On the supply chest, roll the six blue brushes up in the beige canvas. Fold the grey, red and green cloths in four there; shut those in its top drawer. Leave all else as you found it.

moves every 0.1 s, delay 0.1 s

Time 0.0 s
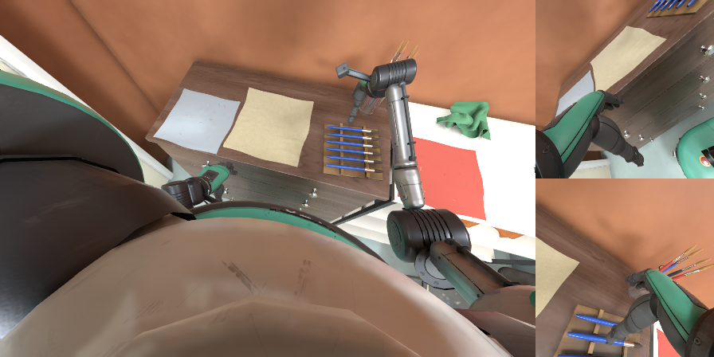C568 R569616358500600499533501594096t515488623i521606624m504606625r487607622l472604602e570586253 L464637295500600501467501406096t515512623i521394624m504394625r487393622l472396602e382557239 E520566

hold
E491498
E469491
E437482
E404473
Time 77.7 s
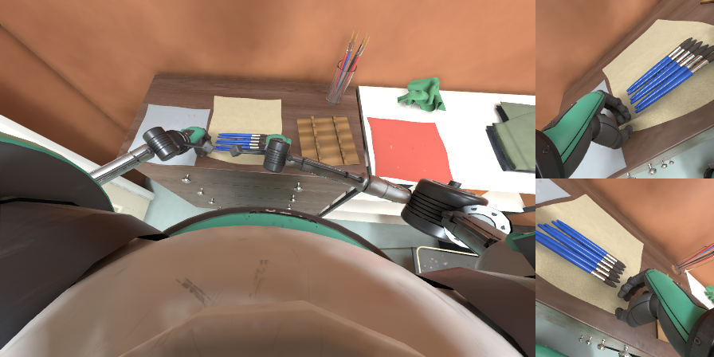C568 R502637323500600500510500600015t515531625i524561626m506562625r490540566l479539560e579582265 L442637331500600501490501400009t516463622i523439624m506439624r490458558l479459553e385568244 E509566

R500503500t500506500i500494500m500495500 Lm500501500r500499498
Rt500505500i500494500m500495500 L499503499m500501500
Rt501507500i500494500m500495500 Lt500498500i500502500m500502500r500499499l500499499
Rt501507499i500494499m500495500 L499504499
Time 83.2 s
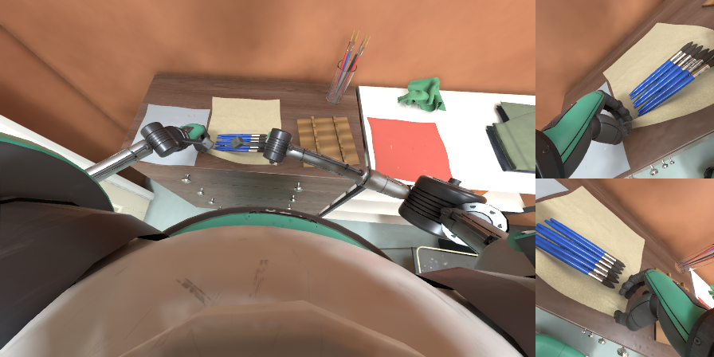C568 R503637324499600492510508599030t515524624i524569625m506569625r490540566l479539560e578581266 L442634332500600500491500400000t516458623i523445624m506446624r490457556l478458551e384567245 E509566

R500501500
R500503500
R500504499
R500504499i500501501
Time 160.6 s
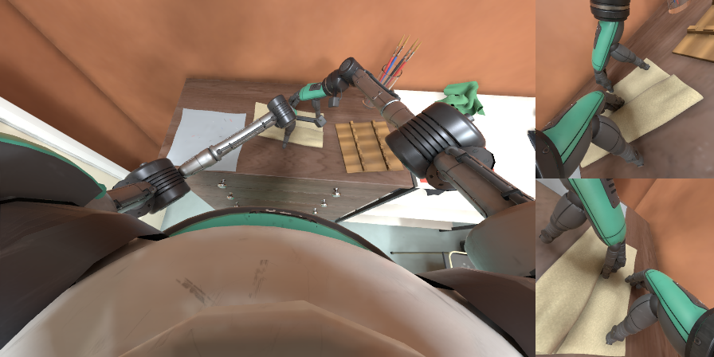C568 R533638372501600501407500537096t515488623i521606624m504606625r487607622l472604602e565561288 L516636350499600495478495403096t515512623i521395624m503394625r488393622l473399604e441589279 E509566

L499500498
L499500497
L499500496
Rm500501501 L499500496
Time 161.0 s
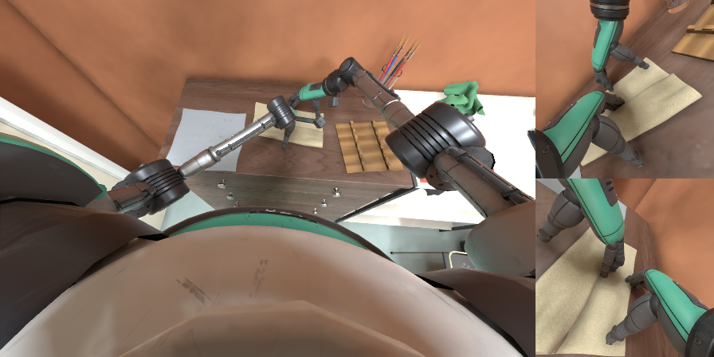C568 R533638372500600501407500537096t515488623i521606624m504606625r487607622l472604602e565561288 L516636349499600495478495403096t515512623i521395624m503394625r488393622l473399604e440589278 E509566

L499500496
Rm499501501 L499500496
L499501496
L499501496
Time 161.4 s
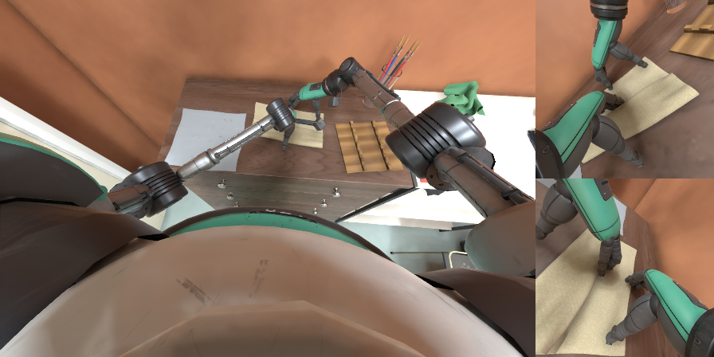C568 R533638372500600501407500537096t515488623i521606624m504606626r487607622l472604602e565561288 L515636347499600495478495403096t515512623i521394624m503394625r488393622l473399604e439590277 E509566

L499500495m501500501
L498500496
L498501496
L499501496m500501500
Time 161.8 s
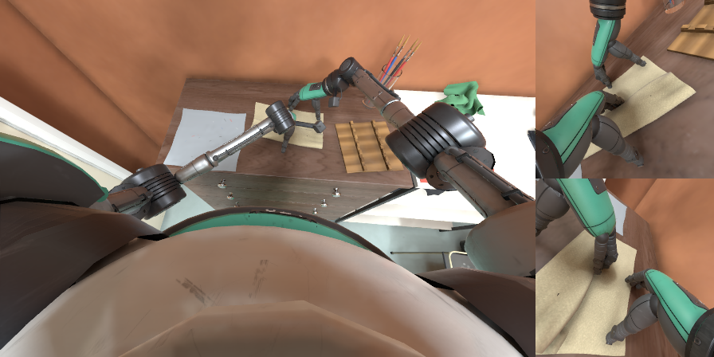C568 R533638372500600501407500537096t515488623i521606624m504606626r487607622l472604602e565561288 L515636345499600495478495403096t515512623i521394624m504393625r488393622l473399604e438590276 E509566

L499500496
Rm500501500 L499500496
L499500496
L499500497
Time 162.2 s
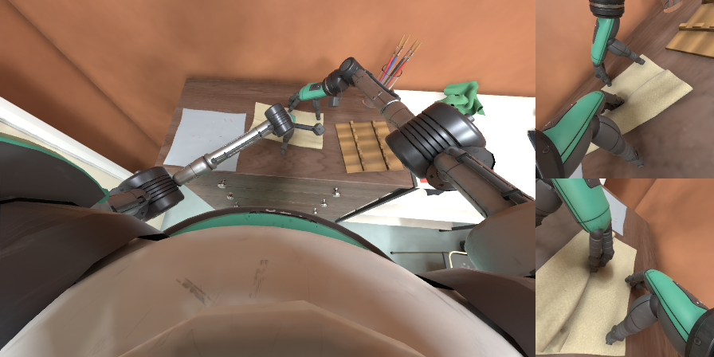C568 R533638372500600501407500537096t515488623i521606624m504606626r487607622l472604602e565561288 L514636343499600495478495403096t515512623i521394624m504393625r488393622l473399604e437591275 E509566

L499500497
L499501497
hold
hold
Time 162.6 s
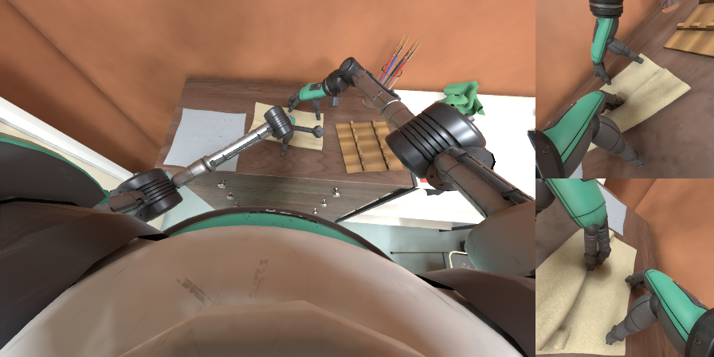C568 R533638372500600501407500537096t515488623i521606624m504607625r487607622l472604602e565561288 L514636341499600495478495403096t515512623i521394624m504394625r488393622l473399604e436591274 E509566

Rm499500500
hold
L500500500
L500501499
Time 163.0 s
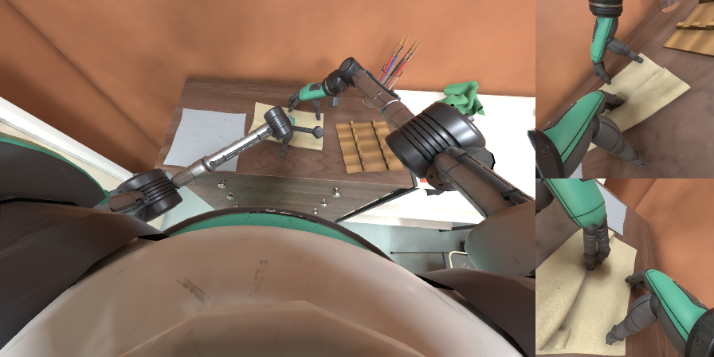C568 R533638372500600501407500537096t515488623i521606624m504607625r487607622l472604602e565561288 L514636341499600495478495403096t515512623i521394624m504394625r488393622l473399604e436591274 E509566

L499502498
Rm500500501 L499502497
hold
hold
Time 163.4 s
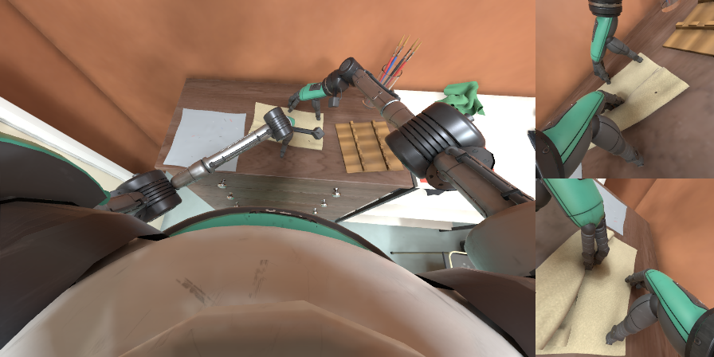C568 R533638372501600501407500537096t515488623i521606624m504607625r487607622l472604602e565561288 L514636340499600496478495403096t515512623i521394624m504392625r488393622l473399604e436591273 E509566

R501505499 Lm500503501
hold
R501504499
Rm499500501 L500502500m500504501
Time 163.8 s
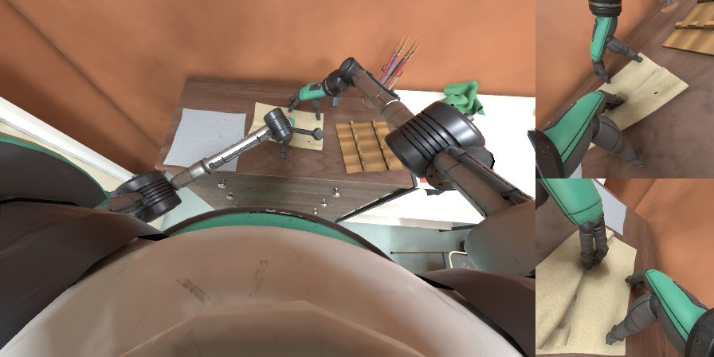C568 R533638372500600501407500537096t515488623i521606624m504607625r487607622l472604602e565561289 L514636340499600496478496403096t515512623i521394624m504392625r488393622l473399604e436591273 E509566

hold
L500501500m500505501
hold
Rm499499501 Lm500506501
hold
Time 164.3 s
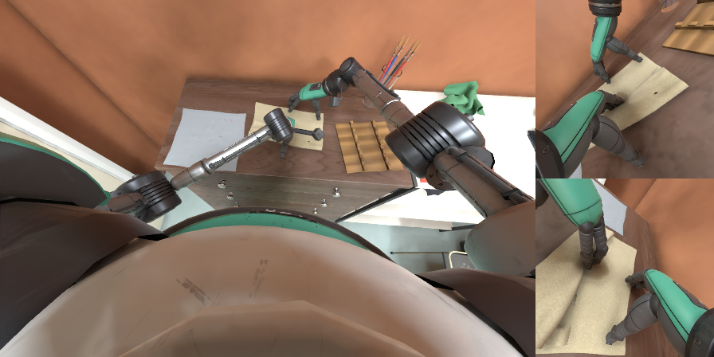C568 R533638372500600501407500537096t515488623i521606624m504607625r487607622l472604602e565561289 L514636340499600496478496403096t515512623i521394624m504392625r488393622l473399604e436591273 E509566

hold
hold
L499501499
L499501498m500505501
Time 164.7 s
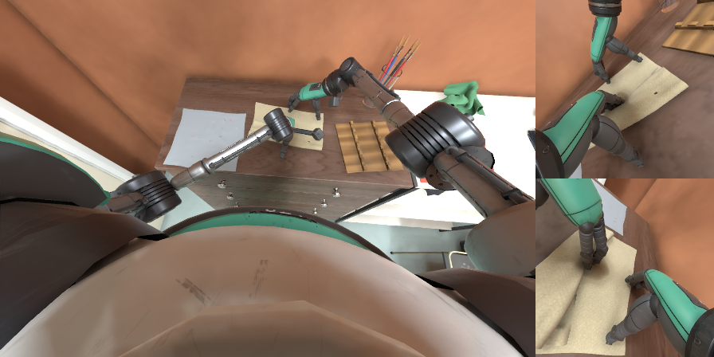C568 R533638372500600501407500537096t515488623i521606624m504607625r487607622l472604602e565561289 L514636340499600496478496403096t515512623i521394624m504393625r488393622l473399604e436591273 E509566

L499502498m500505501
L499502498m500505501
L499501497
L499501496
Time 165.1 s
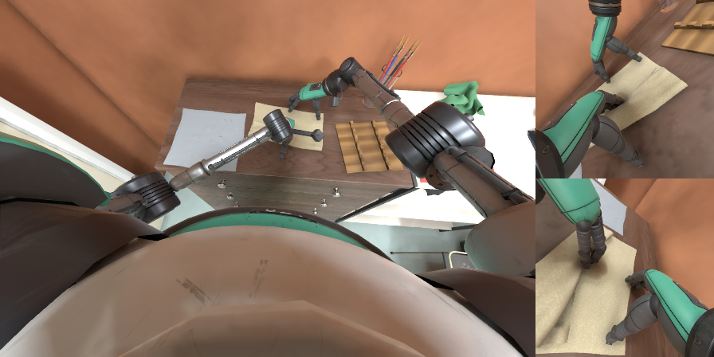C568 R533638372500600501407500537096t515488623i521606624m504607625r487607622l472604602e565561289 L514636339499600496478496403096t515512623i521394624m504393625r488393622l473399604e435592273 E509566

L499501497
L499501497m500505501
L499501497
Rm499499501 L499502497
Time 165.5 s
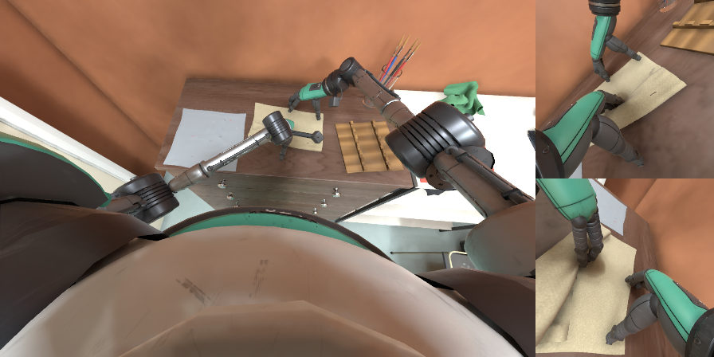C568 R533638372500600501407500537096t515488623i521606624m504607625r487607622l472604602e565561288 L513636338499600496478496403096t515512623i521394624m504394625r488393622l473399604e435592272 E509566

L499502497
L499501496
hold
hold
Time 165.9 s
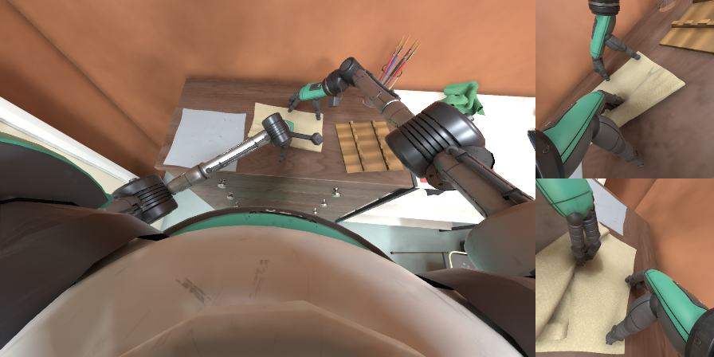C568 R533638372500600501407500537096t515488623i521606624m504606625r487607622l472604602e565561288 L513636336499600496478496403096t515512623i521394624m504394625r488393622l473399604e434592271 E509566

L500501500
hold
hold
Lm500504500
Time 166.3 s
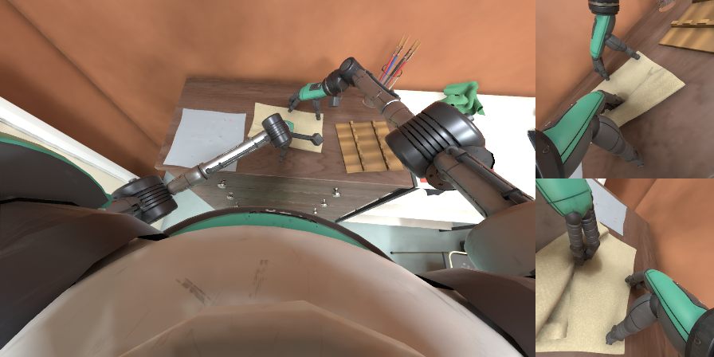C568 R533638372500600501407500537096t515488623i521606624m504606625r487607622l472604602e565561289 L513636336499600496478496403096t515512623i521394624m504394625r488393622l473399604e434592271 E509566

Rm499499500 L500501500
L500501499
L500501497
L499501497m500503501
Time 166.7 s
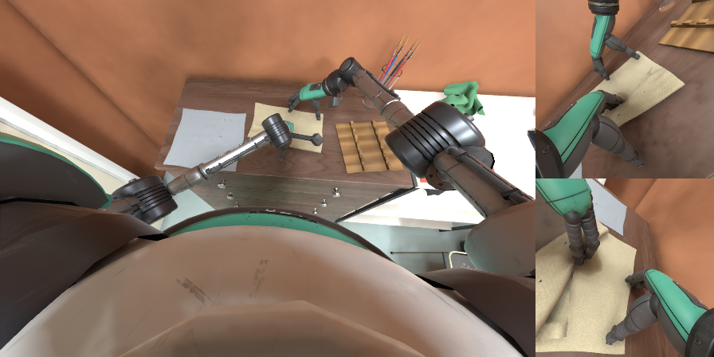C568 R533638372500600501407500537096t515488623i521606624m504607625r487607622l472604602e565561288 L513636336499600496478496403096t515512623i521394624m504395625r488393622l473399604e434592270 E509566

L499501497
L499501497
L499501497
Rm499498501 L499501497
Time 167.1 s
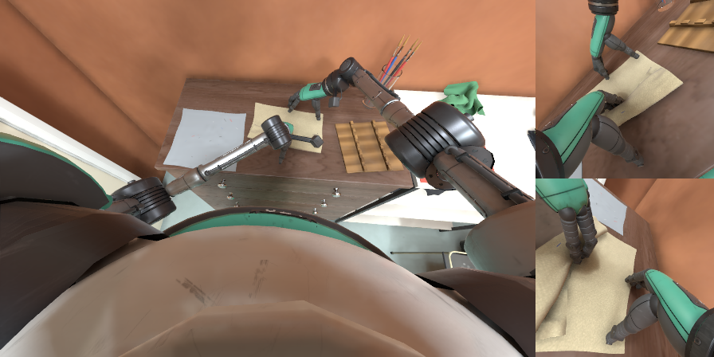C568 R533638372500600501407500537096t515488623i521606624m504607625r487607622l472604602e565561288 L513636335499600496478496403096t515512623i521393624m504394625r488393622l473398604e433592270 E509566

L499501496i500502501
L499501496
Rm499498502 L499502497
L499502496i500503501
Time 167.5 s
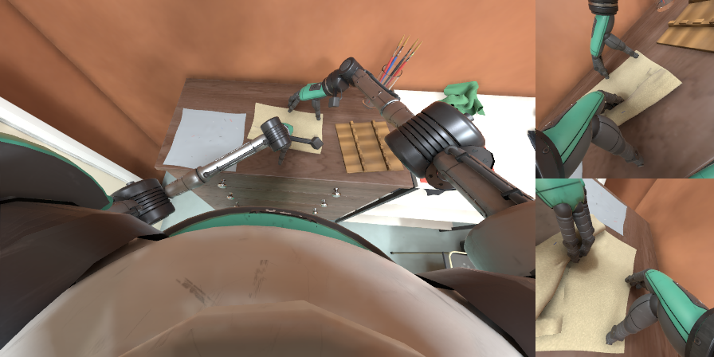C568 R533638372500600501407500537096t515488623i521606624m504606625r487607622l472604602e565561288 L512636333499600496478496403096t515512623i521392623m504393625r488393622l473398604e432593269 E509566

Li500504501m501504501
L500501498i500505502
Li500506502
hold
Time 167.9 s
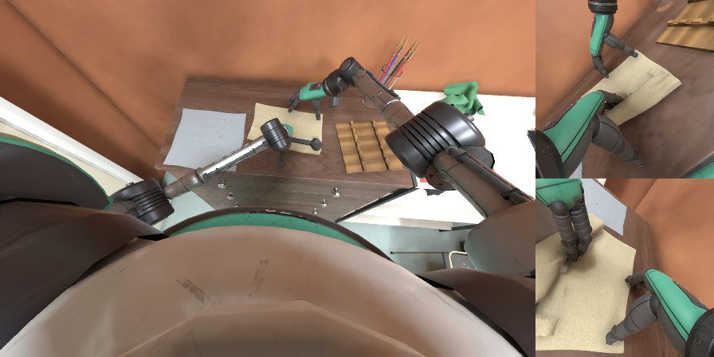C568 R533638372500600501407500537096t515488623i521606624m504606626r487607622l472604602e565561289 L512636333499600496478496403096t515512623i521392624m504395626r488393622l473398604e432593269 E509566

Rm499499500 Li500505502m500502501
Li499506502m500501500
Li499505502
hold
